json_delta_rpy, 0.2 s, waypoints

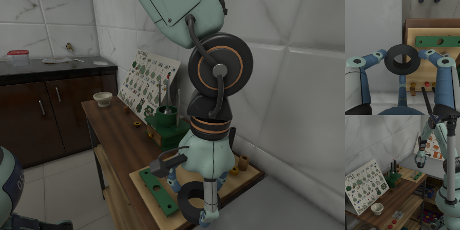R 378 -326 101, 0 0 -100, 50 87 0, 77, tips 0 -47 146, 40 24 146, -40 23 146. Base. Camera 196 -485 394, 51 73 -45, 83 -55 4

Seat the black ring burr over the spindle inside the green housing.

{"arm": {"position": {"x": 17.8, "y": 42.7, "z": 32.9}, "rotation": {"roll": 0.3, "pitch": 0.1, "yaw": 0.1}, "grip": 0.44, "thumb": {"thumb_x": 0.0, "thumb_y": 16.3, "thumb_z": -2.7}, "index": {"index_x": -20.2, "index_y": -11.7, "index_z": -4.8}, "middle": {"middle_x": 20.1, "middle_y": -11.4, "middle_z": -4.7}}, "base": {"forward": 0.0, "left": -0.1, "turn_left": 0.0}}
